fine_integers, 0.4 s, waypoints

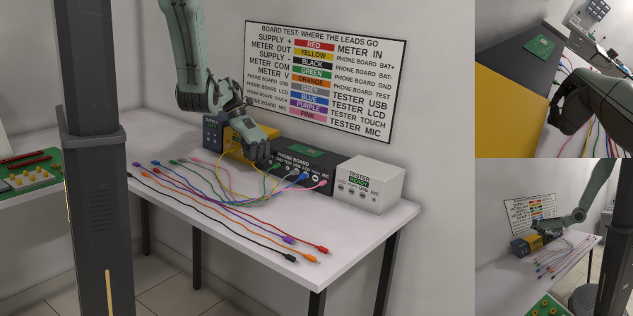R 424 305 41, 5 2 -100, 34 -94 0, 0, tips 20 45 129, 25 64 132, 8 54 76, -13 52 68. Base. Camera -195 -1003 643, 36 85 -38, 93 -38 3
42433,30515,4051,-30853,-5342,-895,0,2043,4511,12919,2481,6354,13177,849,5369,7577,-1339,5186,6782,0,0,0

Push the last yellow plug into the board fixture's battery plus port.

41663,30212,5270,-30837,-5615,-797,1722,2197,2989,12947,2199,8296,13056,751,5215,8806,-1336,4855,7898,59,0,-2
